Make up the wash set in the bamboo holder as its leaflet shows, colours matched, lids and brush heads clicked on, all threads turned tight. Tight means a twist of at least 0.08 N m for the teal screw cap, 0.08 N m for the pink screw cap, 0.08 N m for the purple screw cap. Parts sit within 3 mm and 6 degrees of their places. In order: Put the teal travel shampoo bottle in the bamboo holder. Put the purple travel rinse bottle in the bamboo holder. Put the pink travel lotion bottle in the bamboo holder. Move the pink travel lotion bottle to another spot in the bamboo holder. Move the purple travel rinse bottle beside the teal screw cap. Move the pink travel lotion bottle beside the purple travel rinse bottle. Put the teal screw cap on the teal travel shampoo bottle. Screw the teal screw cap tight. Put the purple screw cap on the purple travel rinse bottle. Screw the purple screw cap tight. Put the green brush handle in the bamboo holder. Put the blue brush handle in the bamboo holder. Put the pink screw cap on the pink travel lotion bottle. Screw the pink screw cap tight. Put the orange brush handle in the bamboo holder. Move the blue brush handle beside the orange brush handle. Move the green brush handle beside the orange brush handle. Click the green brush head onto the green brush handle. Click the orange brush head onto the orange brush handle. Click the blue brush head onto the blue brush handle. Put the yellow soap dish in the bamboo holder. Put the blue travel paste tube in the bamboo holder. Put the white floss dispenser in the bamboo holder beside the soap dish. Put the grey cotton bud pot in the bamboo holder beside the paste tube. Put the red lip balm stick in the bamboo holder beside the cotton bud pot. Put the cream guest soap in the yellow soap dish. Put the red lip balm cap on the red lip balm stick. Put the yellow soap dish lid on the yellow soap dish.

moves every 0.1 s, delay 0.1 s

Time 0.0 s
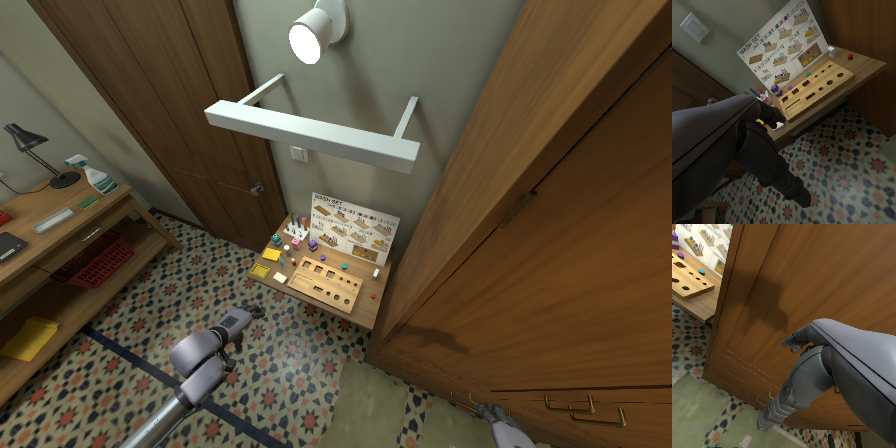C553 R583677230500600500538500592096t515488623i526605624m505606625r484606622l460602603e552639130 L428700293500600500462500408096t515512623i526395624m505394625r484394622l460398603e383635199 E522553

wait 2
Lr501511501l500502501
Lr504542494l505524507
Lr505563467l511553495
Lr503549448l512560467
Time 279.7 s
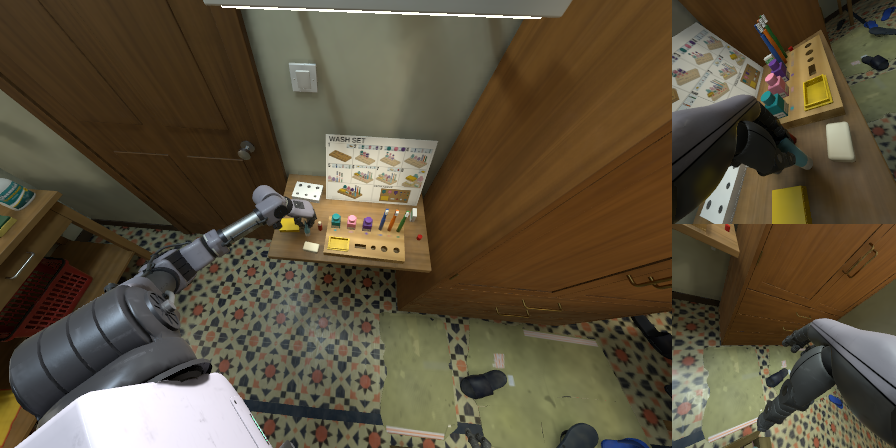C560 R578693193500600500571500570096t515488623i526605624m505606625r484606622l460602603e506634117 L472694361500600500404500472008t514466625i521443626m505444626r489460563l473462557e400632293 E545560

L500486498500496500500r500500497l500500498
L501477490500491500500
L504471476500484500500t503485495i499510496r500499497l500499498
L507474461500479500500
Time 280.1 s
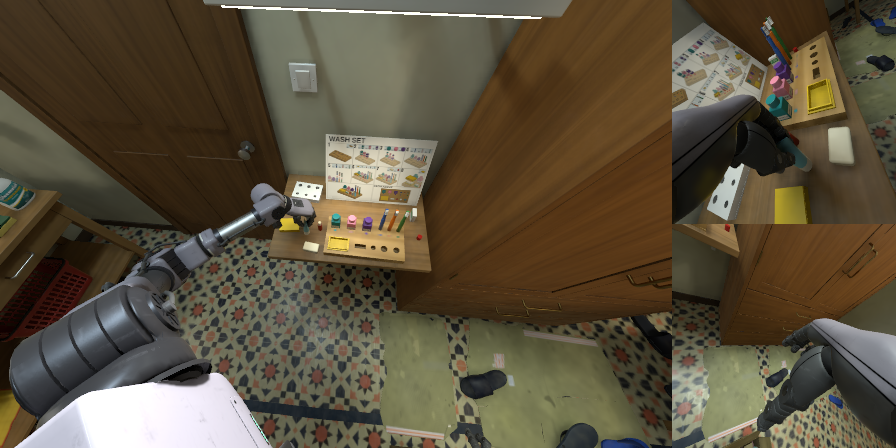C560 R578693194500600500571500570096t515488623i526605624m505606625r484606622l460602603e506634117 L472689360500600500406500466008t514466625i521443626m505444626r489460559l473462555e396630293 E545560

L509483450500477499500
L510491448500478499500r500499498l500499498
L509495452500479499500
L507498463500483500500
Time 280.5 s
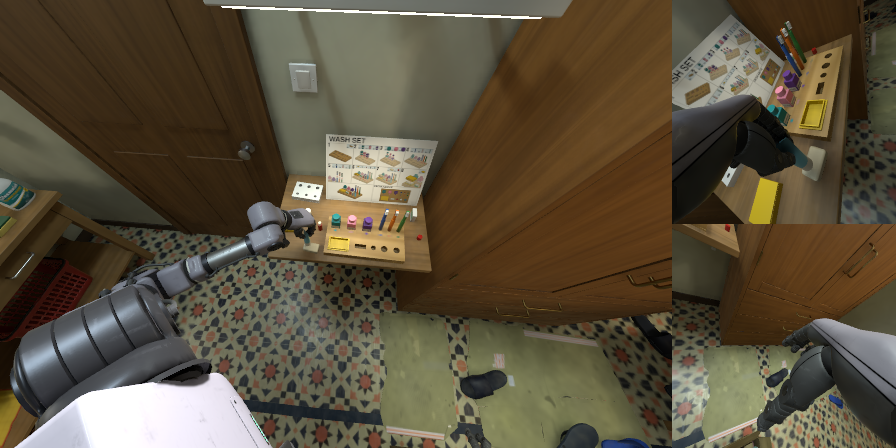C560 R578690195500600500571500570096t515488623i526605624m505606625r484606622l460602603e506632119 L474678343501600500421500439007t514466625i521444626m505444626r488459557l473461553e390632278 E545560

L505499472500487500500
L503500482499493500500
hold
L500500499
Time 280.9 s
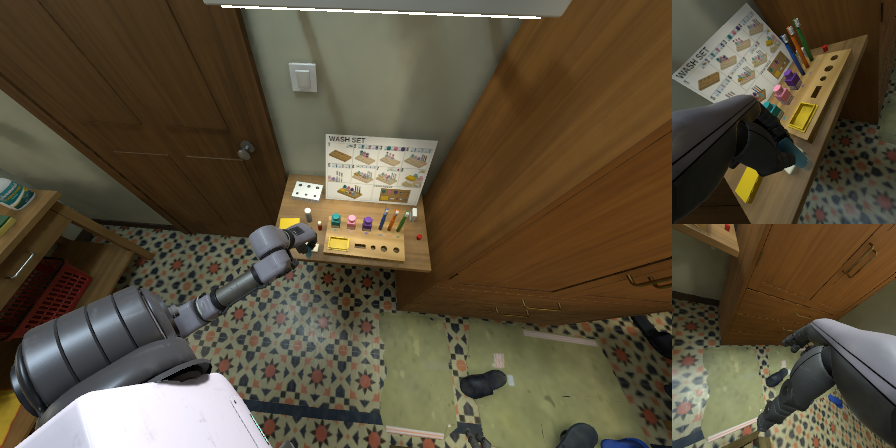C560 R578693193500600500571500570096t515488623i526605624m505606625r484606622l460602603e506634117 L477680329501600500434501425007t514466625i521444626m505444626r488458556l472461551e400644258 E545560

hold
hold
hold
hold
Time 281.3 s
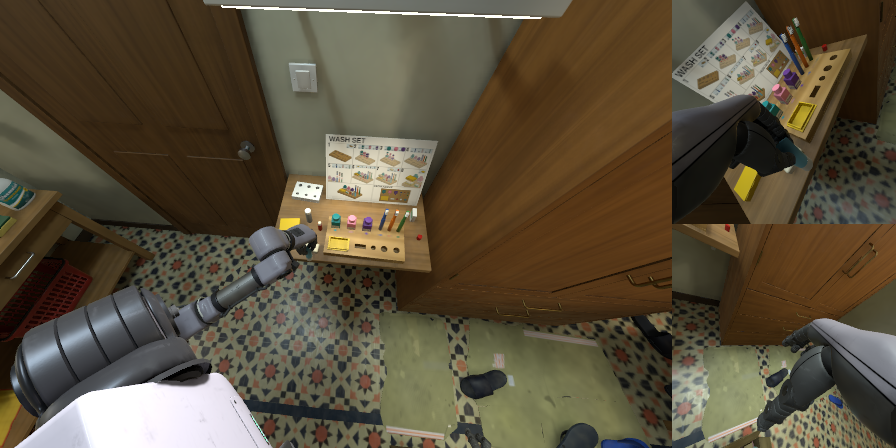C560 R578690195500600500571500570096t515488623i526605624m505606625r484606622l460602603e506632119 L476678330501600500434500425007t514466625i521444626m505444626r488458556l472461551e399642258 E545560

B505496500
B513490500
B523482500
B532475500
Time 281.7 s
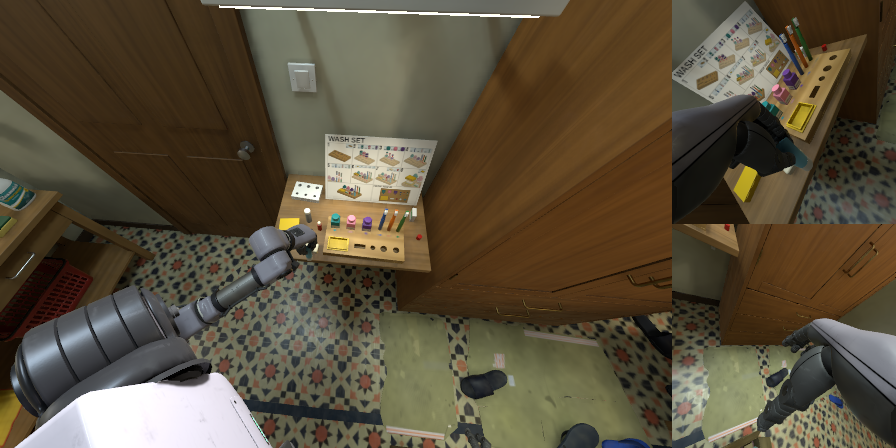C560 R579693193500600500571500570096t515488623i526605624m505606625r484606622l460602603e508634117 L478680329501600499434500425007t514466625i521444626m505444626r488458556l472461551e402644258 E545560

B540468500
B546463500
B550459500
B552458500
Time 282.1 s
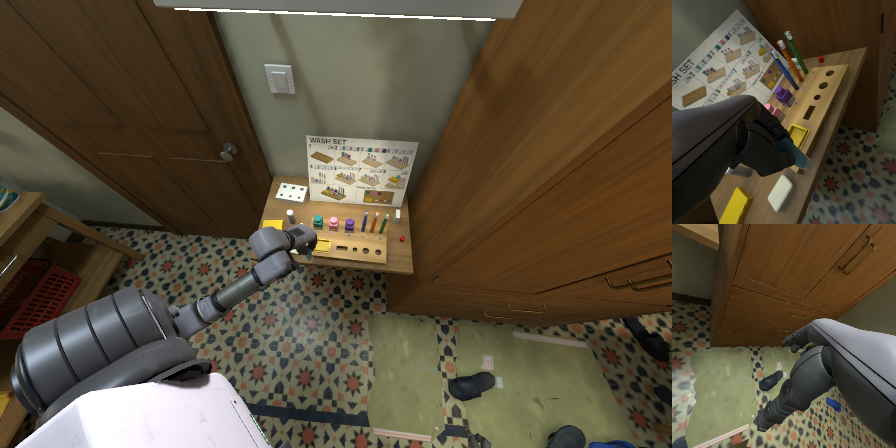C560 R580693194500600500572500570096t515488623i526605624m505606625r484606622l460602603e508634118 L480681329501600499433500425007t514466625i521444626m505444626r488458556l472461551e403645258 E545560

B553457500
B553458500
B550460500
B546464500
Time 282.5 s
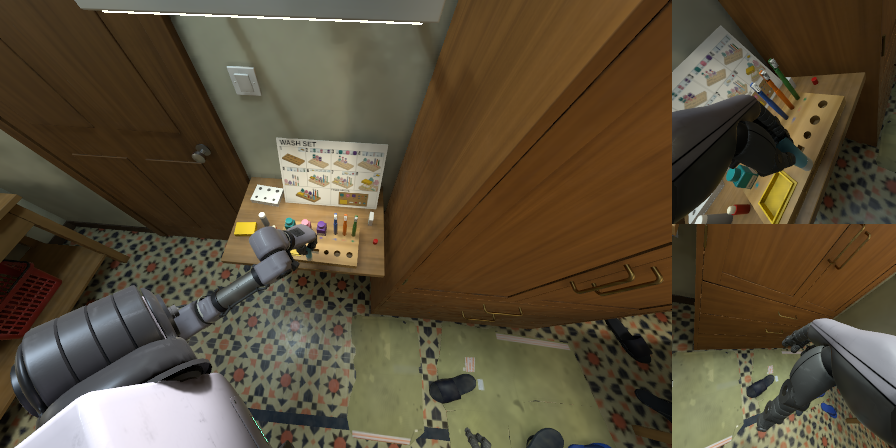C560 R582689193500600500571500571096t515488623i526605624m505606625r484606622l460602603e511630116 L480677327501600500434501425007t514466625i521444626m505444626r488458556l472461551e404641255 E545560

B540468501
B532475501
B523481500
Lt504485496i499510496r500499500l500499499 B514489499
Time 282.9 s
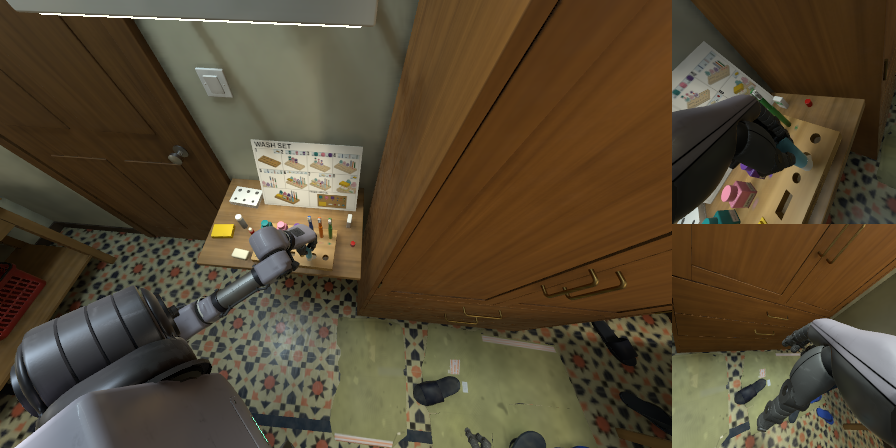C560 R581693194500600500571500570096t515488623i526605624m505606625r484606622l460602603e509634118 L480680329501600499434501425007t514466625i521444626m505444626r488458556l472461551e403645258 E545560

hold
hold
hold
hold
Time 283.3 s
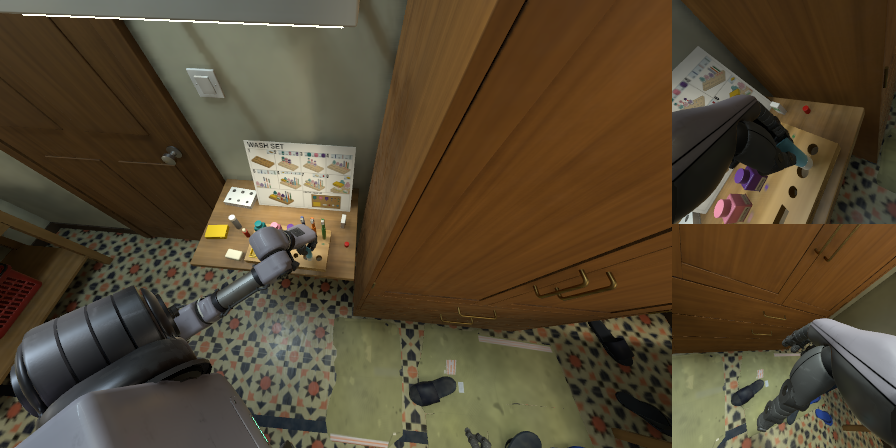C559 R579691197500600500571500570096t515488623i526605624m505606625r484606622l460602603e508632120 L478679332501600499434500425008t515467625i521444626m505445625r488457556l472460551e401643260 E545560

hold
hold
hold
L504500501500494500500
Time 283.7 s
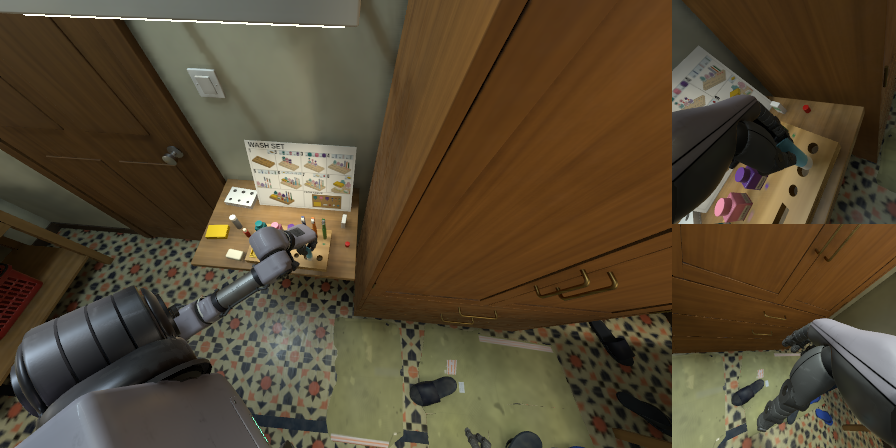C559 R580691197500600500571500570096t515488623i526605624m505606625r484606622l460602603e508632120 L478679332501600499434500425008t515467625i521444626m505445625r488457556l472460551e402643260 E545560

L508499503500487500500
L513500503500479500500
L515501504501474500500
L516503504501472500500
